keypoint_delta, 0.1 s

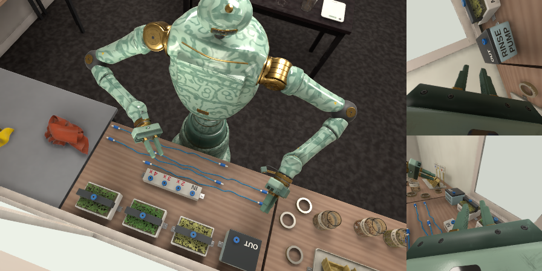R -117 943 365, 46 8 -88, -80 -39 -46, 26. L 316 1002 165, -49 37 -79, 62 78 -2, 26. Base. Camera 1226, 6 90 43, 100 -7 0

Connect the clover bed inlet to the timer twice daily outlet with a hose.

R504512503479525490474531494 L491507509516509499518507489
